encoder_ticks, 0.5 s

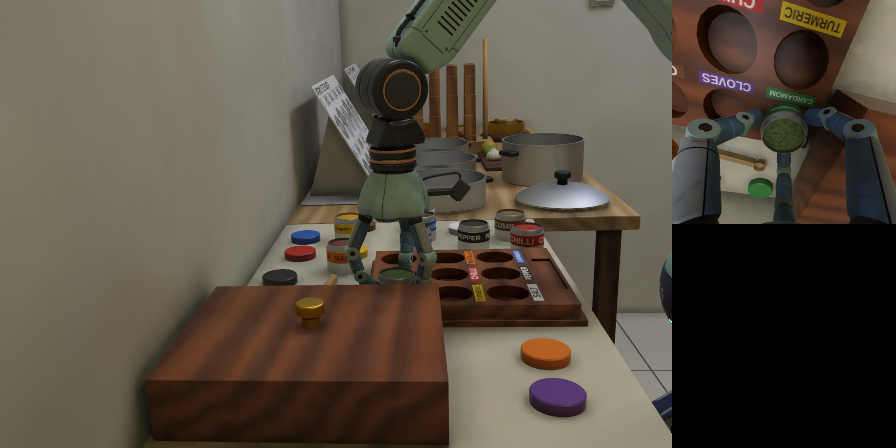R joints -25 27 102 -7 41 -50, 429 213 50, 0 0 -100, 17 99 0, 54, tips 0 -35 146, 30 17 146, -30 17 146. Torso joints 193. Base. Camera 300 1046 367, 23 -93 -27, -97 -23 -6
1760,2358,3205,1970,2519,1474,54,0,-35,146,30,17,146,-30,17,146,193,0,0,2048

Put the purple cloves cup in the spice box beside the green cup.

1761,2348,3205,1972,2529,1471,62,0,-39,147,34,19,147,-34,20,147,193,0,0,2048
